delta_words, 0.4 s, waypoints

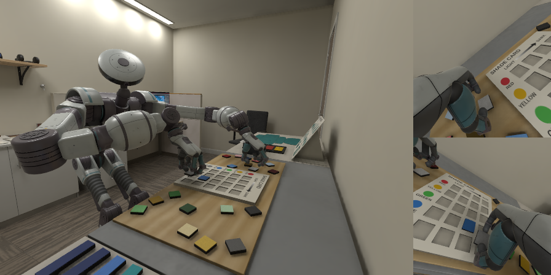R -59 317 809, -1 100 0, 78 0 -62, 19, tips 24 31 134, 26 85 135, 8 56 79. L 251 330 986, -1 100 0, -79 0 61, 26, tips 24 -26 133, 25 -91 136, 9 -54 93. Base. Camera 368, 1 19 98, 100 -3 0

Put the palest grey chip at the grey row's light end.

R right 27 down 3 away 77 ccw 10 close 15t501506498i501494498m500500500 L down 6 tipaway 0 open 1t500500500i500500500m500500499 B500500500
